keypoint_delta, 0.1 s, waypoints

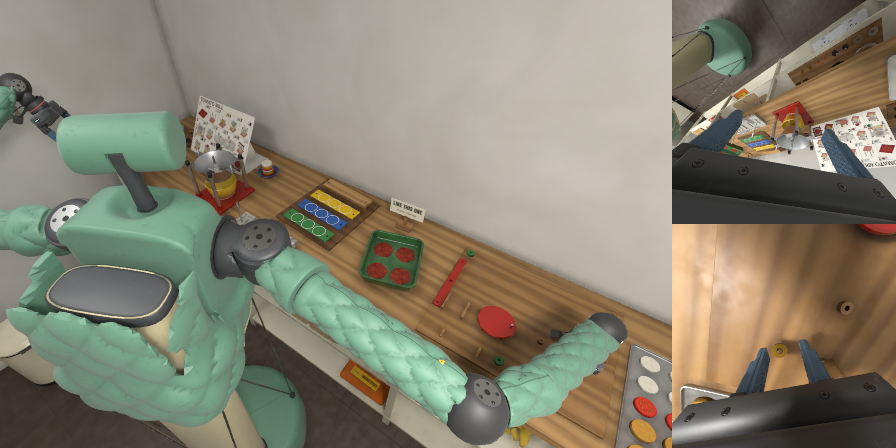R 671 1037 455, -1 100 0, 9 0 100, 42. L -971 674 1156, 42 91 5, -12 0 99, 110. Base. Camera 1098, -1 70 71, 100 1 0

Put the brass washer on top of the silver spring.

R516507489501500499502500499 L500500500 B500500500
